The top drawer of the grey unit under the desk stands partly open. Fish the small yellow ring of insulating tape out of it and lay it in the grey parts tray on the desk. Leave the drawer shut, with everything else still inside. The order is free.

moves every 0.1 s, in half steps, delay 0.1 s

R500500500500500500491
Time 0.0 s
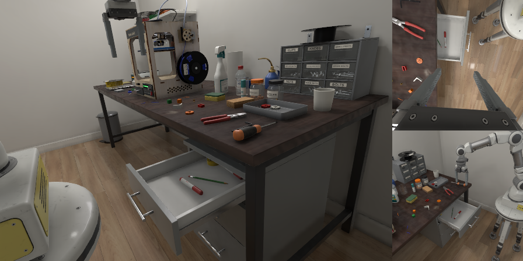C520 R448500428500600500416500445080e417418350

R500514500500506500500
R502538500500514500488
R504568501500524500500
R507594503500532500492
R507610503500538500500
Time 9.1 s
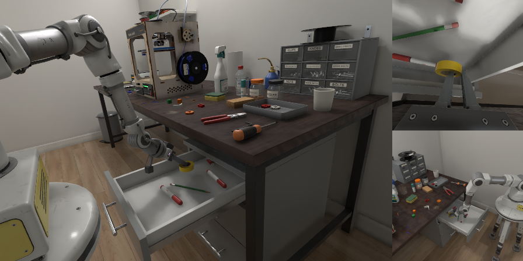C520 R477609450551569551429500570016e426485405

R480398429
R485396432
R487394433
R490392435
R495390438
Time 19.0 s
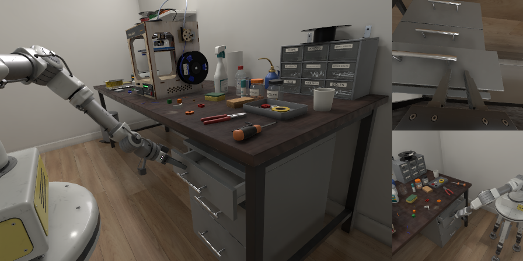C520 R479612450564565541446500584030e389501408

R553500536
R539500526
R526500517
R521500514
R512500508500500498500
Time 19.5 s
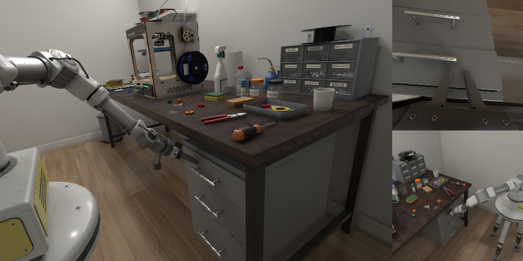C520 R490612458564565542446500584030e400504409

hold
hold
hold
R500500500
R500500500500500500510
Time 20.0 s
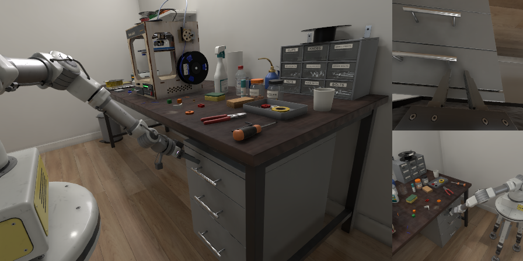C520 R491612458564564541446500584030e401505409

R488494492500500502500
R469486480499500504519
R448478466497500505500
R431472456495500507517e456442493
R426468451493500508500
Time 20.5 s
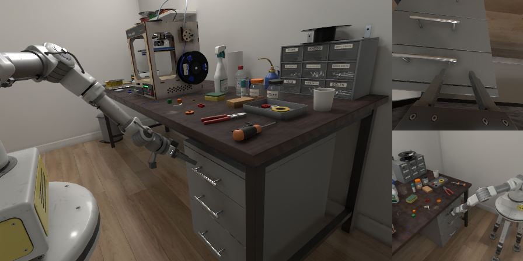C520 R484609454563566541445500584063e398500409

R426468451494500510510
R435472457495500507500
R448478466497500505500
R467488479497500503500
hold
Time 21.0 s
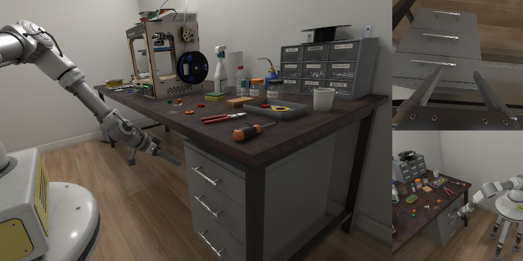C520 R469602444559571538445500584080e388485406

hold
hold
hold
hold
hold
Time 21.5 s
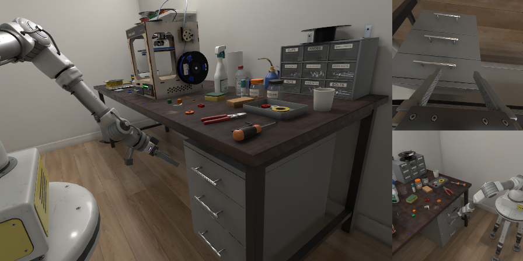C520 R468602443558572538445500584080e387484406

hold
hold
hold
hold
hold
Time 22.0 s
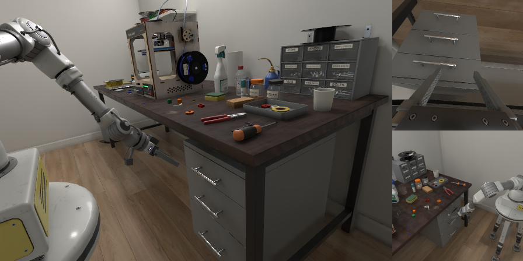C520 R468602443558572538445500584080e387484406

done
